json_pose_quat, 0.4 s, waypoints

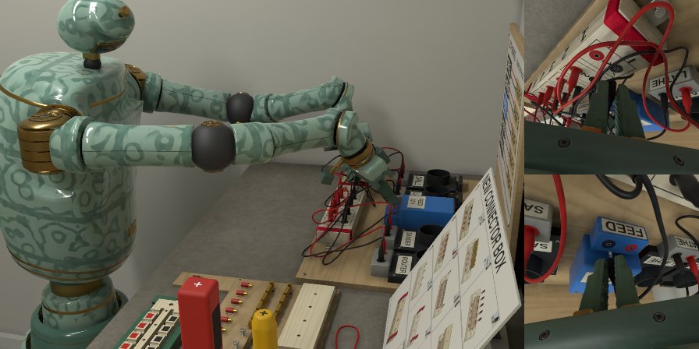R 754 -27 77, 52 23 -82, -42 91 -2, 9. L 683 103 80, 21 -53 -82, 93 37 0, 10. Base. Camera 627 -1372 625, -11 93 -34, 99 10 -3
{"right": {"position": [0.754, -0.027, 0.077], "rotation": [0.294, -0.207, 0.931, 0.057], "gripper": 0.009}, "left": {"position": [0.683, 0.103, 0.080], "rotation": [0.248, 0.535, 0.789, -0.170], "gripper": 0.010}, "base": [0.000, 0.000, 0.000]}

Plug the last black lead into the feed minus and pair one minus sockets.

{"right": {"position": [0.754, -0.027, 0.066], "gripper": 0.000}, "left": {"position": [0.684, 0.107, 0.074], "gripper": 0.000}}
